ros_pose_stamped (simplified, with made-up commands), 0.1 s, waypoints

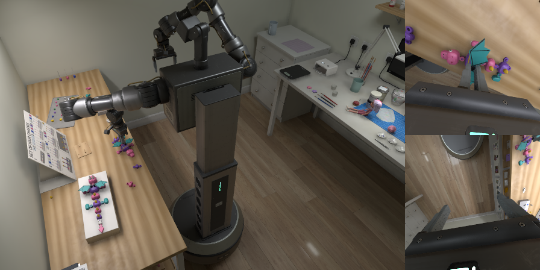R 456 34 417, 0 0 -100, 0 100 0, 110. L 332 396 78, 0 0 -100, 96 28 0, 9. Base. Camera -1025 538 1299, 66 -33 -68, -45 -89 0
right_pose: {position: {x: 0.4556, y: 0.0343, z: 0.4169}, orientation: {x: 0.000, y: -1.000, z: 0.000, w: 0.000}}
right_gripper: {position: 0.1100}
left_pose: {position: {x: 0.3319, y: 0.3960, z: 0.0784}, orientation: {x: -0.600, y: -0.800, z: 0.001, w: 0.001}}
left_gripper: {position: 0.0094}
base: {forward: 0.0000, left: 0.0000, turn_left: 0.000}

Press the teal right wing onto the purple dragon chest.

right_pose: {position: {x: 0.4556, y: 0.0340, z: 0.4169}, orientation: {x: 0.000, y: -1.000, z: 0.000, w: 0.000}}
left_pose: {position: {x: 0.3328, y: 0.3961, z: 0.0795}, orientation: {x: -0.601, y: -0.799, z: 0.001, w: 0.000}}
left_gripper: {position: 0.0005}
base: {forward: 0.0000, left: 0.0000, turn_left: -0.001}
